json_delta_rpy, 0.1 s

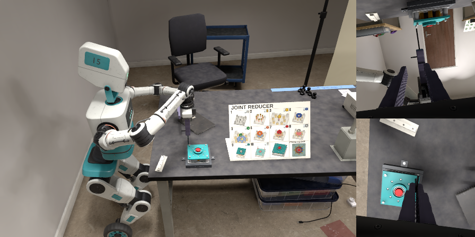R 478 -196 153, 0 0 -100, 3 100 0, 3. L 461 -54 162, 0 -100 -1, 100 0 0, 36. Base. Camera 451 -1253 990, -2 82 -57, 100 -2 -6

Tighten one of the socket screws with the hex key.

{"right": {"position": {"x": -0.4, "y": 0.0, "z": -0.4}, "rotation": {"roll": 0.1, "pitch": 0.0, "yaw": 2.5}, "grip": 0.00}}
